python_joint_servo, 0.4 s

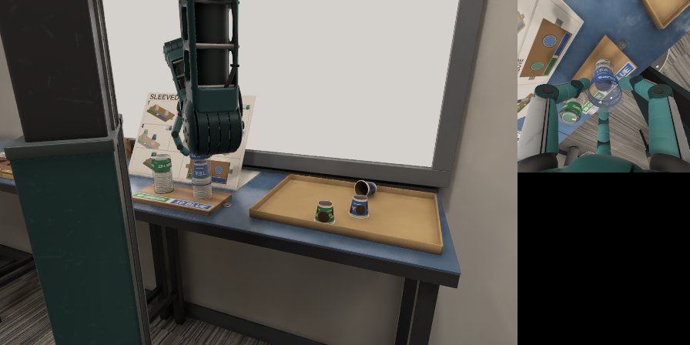R joints -94 -4 129 -21 -91 -152, 100 307 148, 0 0 -100, -51 -86 0, 51, tips 0 -32 152, 30 17 152, -30 17 152. Torso joints 745. Base. Camera -27 -532 356, 31 90 -31, 94 -33 -1
arm.servo_j([-1.635, -0.063, 2.249, -0.374, -1.582, -2.659])
arm.gripper.move(0.051)
arm.move_thumb(0.000, -0.032, 0.152)
arm.move_index(0.030, 0.017, 0.152)
arm.move_middle(-0.030, 0.017, 0.152)
torso.move(0.745)
base.move(0.000, 0.000, 0.000)

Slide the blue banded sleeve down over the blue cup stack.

arm.servo_j([-1.636, -0.110, 2.143, -0.378, -1.437, -2.602])
arm.gripper.move(0.036)
arm.move_thumb(0.000, -0.024, 0.150)
arm.move_index(0.021, 0.012, 0.149)
arm.move_middle(-0.021, 0.012, 0.150)
